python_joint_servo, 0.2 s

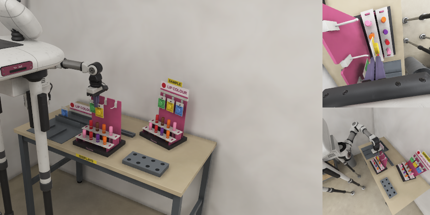R joints -51 105 77 132 73 89 8, 576 -105 259, 5 0 -100, -100 0 -5, 1. Torso joints 675. Base. Camera -721 -1113 948, 84 38 -39, 44 -89 8
arm.servo_j([-0.892, 1.826, 1.337, 2.301, 1.279, 1.561, 0.132])
arm.gripper.move(0.001)
torso.move(0.675)
base.move(0.000, 0.000, 0.000)

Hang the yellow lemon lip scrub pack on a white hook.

arm.servo_j([-0.887, 1.825, 1.345, 2.281, 1.285, 1.563, 0.147])
arm.gripper.move(0.000)
